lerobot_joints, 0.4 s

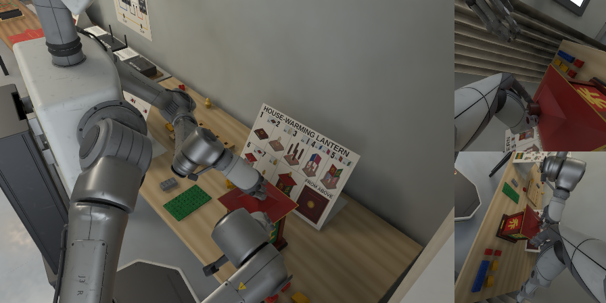R joints -46 54 43 136 -93 66 104, 289 -432 333, 42 -31 -85, 37 92 -15, 104, tips 9 -10 133, 25 112 135, 7 113 135, -11 113 131. L joints 49 4 -86 114 -2 -83 21, 418 -222 263, 60 6 -80, -18 98 -6, 12, tips 15 -30 134, 19 -69 136, 7 -48 68, -11 -47 60. Torso joints 862. Base. Camera -26 -752 1031, 40 63 -67, 85 -53 1
{"right_j1.pos": -45.8, "right_j2.pos": 53.6, "right_j3.pos": 43.1, "right_j4.pos": 135.6, "right_j5.pos": -92.7, "right_j6.pos": 65.6, "right_j7.pos": 104.2, "right_grip.pos": 100, "right_thumb_x.pos": 8.8, "right_thumb_y.pos": -10.0, "right_thumb_z.pos": 133.1, "right_index_x.pos": 24.9, "right_index_y.pos": 112.3, "right_index_z.pos": 134.9, "right_middle_x.pos": 6.5, "right_middle_y.pos": 112.7, "right_middle_z.pos": 135.3, "right_ring_x.pos": -11.4, "right_ring_y.pos": 113.1, "right_ring_z.pos": 131.3, "left_j1.pos": 48.8, "left_j2.pos": 3.8, "left_j3.pos": -85.7, "left_j4.pos": 114.5, "left_j5.pos": -2.3, "left_j6.pos": -83.1, "left_j7.pos": 21.4, "left_grip.pos": 12, "left_thumb_x.pos": 15.3, "left_thumb_y.pos": -30.3, "left_thumb_z.pos": 133.5, "left_index_x.pos": 19.0, "left_index_y.pos": -69.5, "left_index_z.pos": 135.8, "left_middle_x.pos": 7.0, "left_middle_y.pos": -48.4, "left_middle_z.pos": 67.9, "left_ring_x.pos": -10.7, "left_ring_y.pos": -47.0, "left_ring_z.pos": 60.2, "t1.pos": 862.2, "forward.pos": 0.0, "left.pos": 0.0, "turn_left.pos": 0.0}

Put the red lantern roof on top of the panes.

{"right_j1.pos": -45.8, "right_j2.pos": 53.6, "right_j3.pos": 43.1, "right_j4.pos": 135.6, "right_j5.pos": -92.7, "right_j6.pos": 65.6, "right_j7.pos": 104.2, "right_grip.pos": 100, "right_thumb_x.pos": 8.8, "right_thumb_y.pos": -9.9, "right_thumb_z.pos": 133.1, "right_index_x.pos": 24.9, "right_index_y.pos": 112.2, "right_index_z.pos": 134.9, "right_middle_x.pos": 6.5, "right_middle_y.pos": 112.7, "right_middle_z.pos": 135.4, "right_ring_x.pos": -11.4, "right_ring_y.pos": 113.0, "right_ring_z.pos": 131.4, "left_j1.pos": 48.2, "left_j2.pos": 3.9, "left_j3.pos": -86.3, "left_j4.pos": 113.7, "left_j5.pos": -3.1, "left_j6.pos": -82.1, "left_j7.pos": 21.6, "left_grip.pos": 0, "left_thumb_x.pos": 28.3, "left_thumb_y.pos": -56.2, "left_thumb_z.pos": 124.5, "left_index_x.pos": 21.1, "left_index_y.pos": -43.5, "left_index_z.pos": 125.5, "left_middle_x.pos": 7.0, "left_middle_y.pos": -48.2, "left_middle_z.pos": 68.6, "left_ring_x.pos": -10.7, "left_ring_y.pos": -47.1, "left_ring_z.pos": 60.2, "t1.pos": 862.3, "forward.pos": 0.1, "left.pos": 0.0, "turn_left.pos": 0.0}
